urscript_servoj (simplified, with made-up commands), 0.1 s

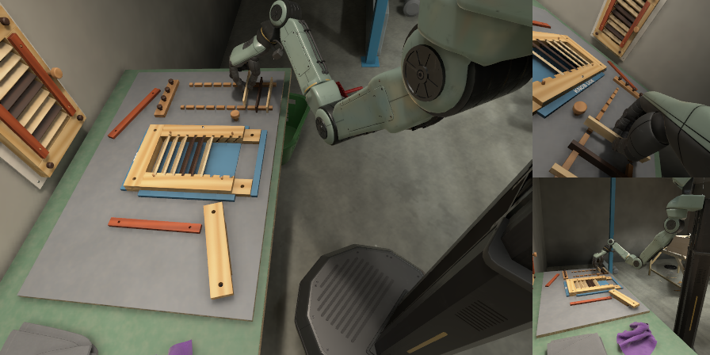R joints 27 32 86 36 -94 -51, 690 -160 71, 6 4 -100, 82 57 7, 1, tips 20 45 149, 31 66 150, 8 66 150, -13 48 73. Torso joints 576. Base. Camera 16 401 746, 44 -38 -81, -74 -66 -10
servoj([0.4663, 0.5579, 1.4983, 0.6196, -1.6444, -0.8963])
rq_move(252)
set_thumb([0.020, 0.045, 0.149])
set_index([0.031, 0.066, 0.150])
set_middle([0.008, 0.066, 0.150])
set_ring([-0.013, 0.048, 0.073])
set_torso([0.576])
set_base([0.000, 0.000, 0.0000])

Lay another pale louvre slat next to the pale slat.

servoj([0.4602, 0.4720, 1.6792, 0.7026, -1.6562, -0.8210])
rq_move(255)
set_thumb([0.021, 0.056, 0.145])
set_index([0.030, 0.060, 0.148])
set_middle([0.008, 0.063, 0.149])
set_ring([-0.013, 0.049, 0.070])
set_base([0.000, 0.000, 0.0002])
